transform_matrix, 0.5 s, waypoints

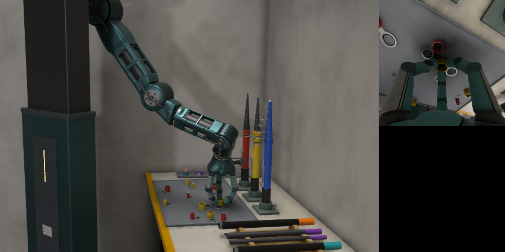R 252 -374 25, 0 0 -100, -74 -67 0, 20, tips 0 -19 152, 16 9 151, -15 9 151. Base. Camera -1062 -1232 548, 79 59 -17, 61 -80 1
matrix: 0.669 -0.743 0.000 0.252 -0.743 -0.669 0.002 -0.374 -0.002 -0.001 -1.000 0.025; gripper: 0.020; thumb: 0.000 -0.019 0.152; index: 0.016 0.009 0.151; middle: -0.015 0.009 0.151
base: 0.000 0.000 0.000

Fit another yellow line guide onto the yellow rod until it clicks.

matrix: 0.670 -0.742 0.001 0.248 -0.742 -0.670 0.001 -0.377 0.000 -0.002 -1.000 0.065; gripper: 0.005; thumb: 0.000 -0.011 0.149; index: 0.007 0.004 0.147; middle: -0.006 0.004 0.147
base: 0.000 0.000 -0.001
